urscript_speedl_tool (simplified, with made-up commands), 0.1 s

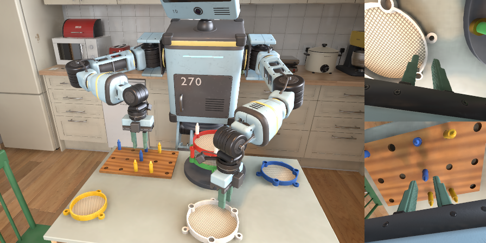R -167 482 835, 1 100 0, 99 -1 -12, 30. L 131 533 581, 0 100 0, 62 0 79, 26. Base. Camera 673, 0 41 91, 100 0 0

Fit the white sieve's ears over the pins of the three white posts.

right: speedl(in_tool([0.000, 0.000, 0.000, 0.00, 0.00, 0.00]), a=5)
right: rq_move(185)
left: speedl(in_tool([0.000, -0.003, 0.034, 0.00, 0.00, 0.00]), a=5)
left: rq_move(195)
set_base([0.000, 0.000, 0.00])
